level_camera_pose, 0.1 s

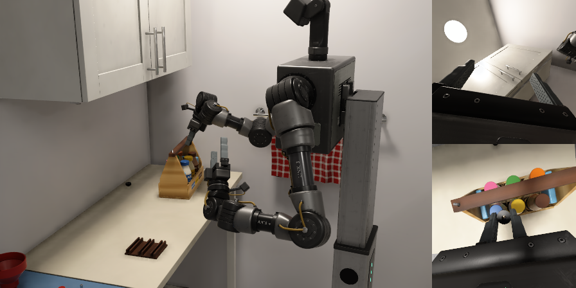R -129 584 2062, -40 91 11, 23 -2 97, 24. L 4 446 1490, 2 -77 64, -27 62 74, 110. Base. Camera 824, 0 28 96, 100 1 0
R468646766460591511523498597024 L501611622502423564473562574110 B500500500

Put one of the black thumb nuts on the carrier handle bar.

R462642758464592516539500592000
